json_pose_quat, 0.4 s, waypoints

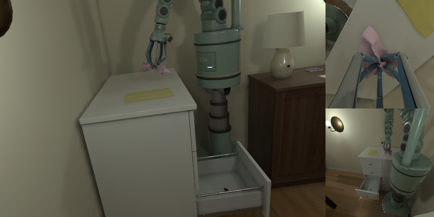R 456 -135 689, 19 -19 -96, 47 -84 26, 6, tips 0 -8 189, 9 -3 189, 5 7 189, -6 8 189, -9 -3 189. Camera 1360 754 910, -68 -65 -35, -65 75 -12
{"arm": {"position": [0.456, -0.135, 0.689], "rotation": [0.118, 0.958, 0.254, 0.070], "gripper": 0.006, "thumb": [0.000, -0.008, 0.189], "index": [0.009, -0.003, 0.189], "middle": [0.005, 0.007, 0.189], "ring": [-0.006, 0.008, 0.189], "little": [-0.009, -0.003, 0.189]}}

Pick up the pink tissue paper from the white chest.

{"arm": {"position": [0.508, -0.058, 0.726], "rotation": [0.192, 0.935, 0.250, 0.160], "gripper": 0.012, "thumb": [0.000, 0.007, 0.182], "index": [-0.014, 0.004, 0.177], "middle": [-0.009, -0.013, 0.178], "ring": [0.008, -0.012, 0.178], "little": [0.014, 0.004, 0.177]}}
